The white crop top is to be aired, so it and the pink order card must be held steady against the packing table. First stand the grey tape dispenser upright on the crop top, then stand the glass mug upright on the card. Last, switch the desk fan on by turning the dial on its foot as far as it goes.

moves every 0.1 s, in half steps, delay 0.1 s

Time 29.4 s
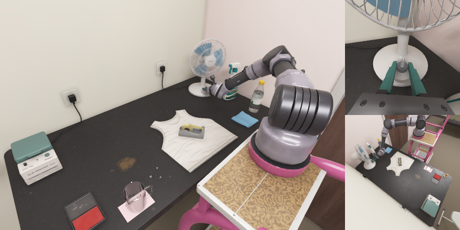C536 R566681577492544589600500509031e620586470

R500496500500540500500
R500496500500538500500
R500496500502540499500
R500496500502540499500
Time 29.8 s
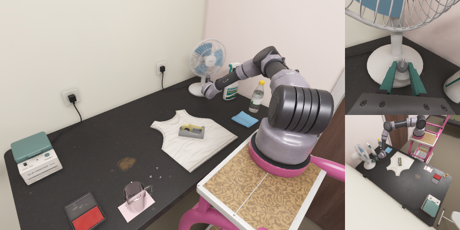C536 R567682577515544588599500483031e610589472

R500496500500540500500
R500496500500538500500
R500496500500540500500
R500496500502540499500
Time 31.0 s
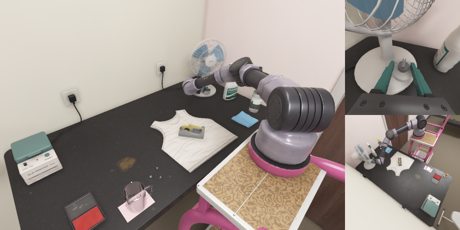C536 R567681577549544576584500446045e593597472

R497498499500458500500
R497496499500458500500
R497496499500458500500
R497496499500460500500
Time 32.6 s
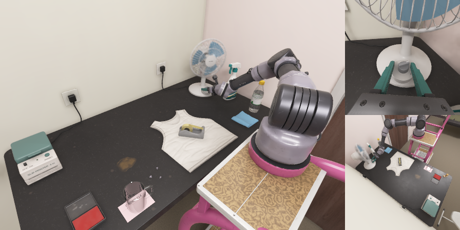C536 R565681577468544584594500535045e630588466

R499496498500500500460
R499496498500500500460
R497496499500500500490
R497496499500500500490
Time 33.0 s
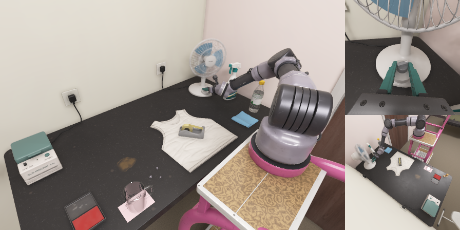C536 R566682577468544584594500535031e630588466

R497496499500502500490
R497496499500516500500
R499496498500530500500
R497496499500538500500
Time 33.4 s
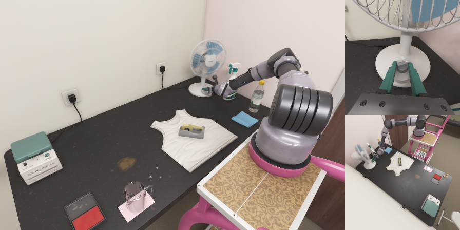C536 R566682577475544586596500528031e625586468

R498496501500540500500
R498496501500540500500
R500496500502540499500
R500496500502538499500
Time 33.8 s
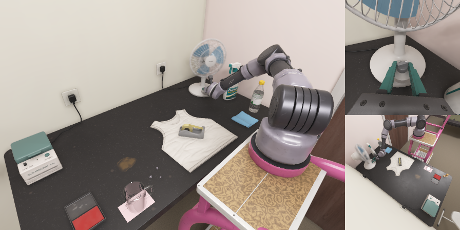C536 R567682577505544590600500495031e615586471

R498496501502538499500
R498496501502538499500
R498496501502538499500
R498494501502538499500
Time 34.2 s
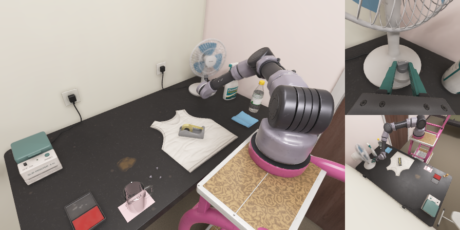C536 R568682577530544585594500467031e604591472

R498494501502540499500
R498494501502540499500
R498494501502538499500
R498494501502538499500
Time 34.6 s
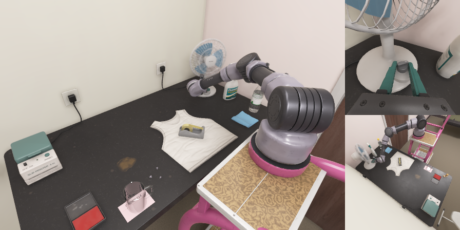C536 R568682576553544572581500441031e590599472

R498494501502536499500
R498494501502522499500
hold
R500494500502502499500
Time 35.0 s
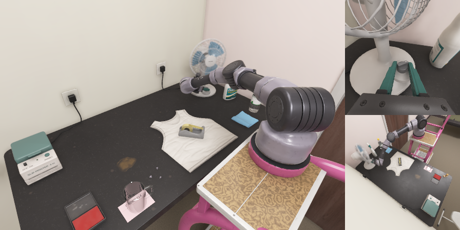C536 R568682576564544563570499429031e579604471

hold
hold
R497494499
hold
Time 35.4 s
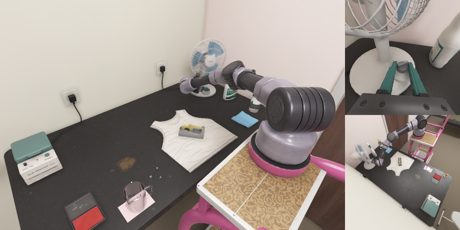C536 R568682576564544563570499429031e579604471

hold
hold
hold
hold
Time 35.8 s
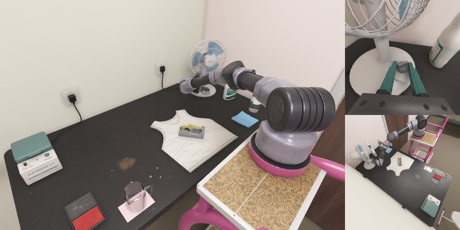C536 R568682576565544563570499428031e579605471

hold
hold
hold
R497494499501500502534
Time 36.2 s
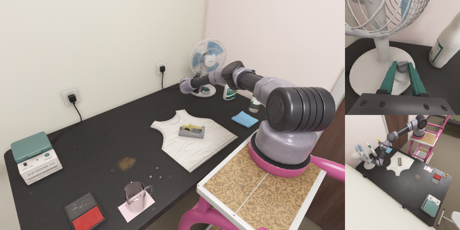C536 R568682576565544562570499428031e579605471

hold
hold
hold
hold
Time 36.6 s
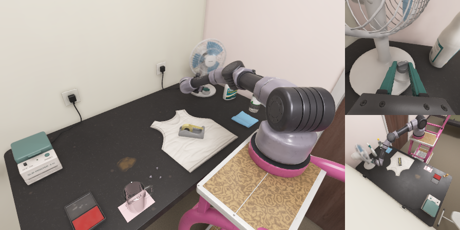C536 R568681576564544562570500428051e579604471

hold
R499494496
R487482486
R471468472
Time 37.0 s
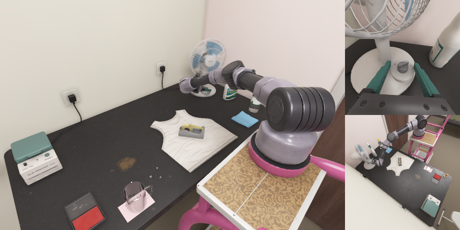C536 R567680576564544563570500428065e579603471

R457452455
R450444447
R446440447
R447444451
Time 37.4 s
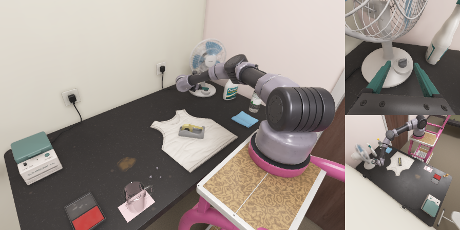C536 R557670566564544563570500428065e581593473

R458452457
R467462467
R483478481e496494499
R493490492
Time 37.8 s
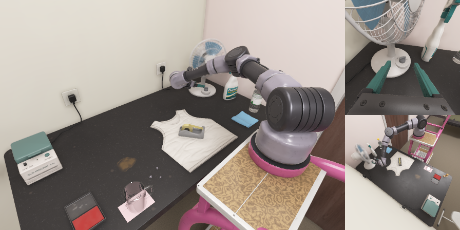C536 R550663559564544563570500428065e580587473

hold
hold
hold
hold
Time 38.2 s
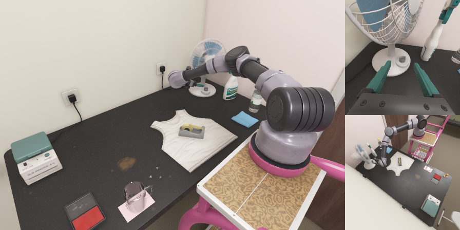C536 R550663559564544563570500428065e580588473

hold
hold
hold
hold
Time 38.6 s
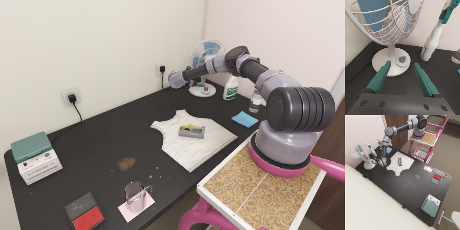C536 R550663559564544563570500428065e580588473

hold
hold
hold
hold
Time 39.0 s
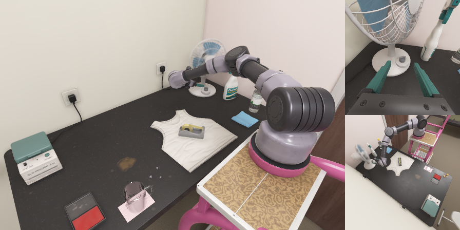C536 R550663559564544563570500428065e580588473

hold
hold
hold
hold
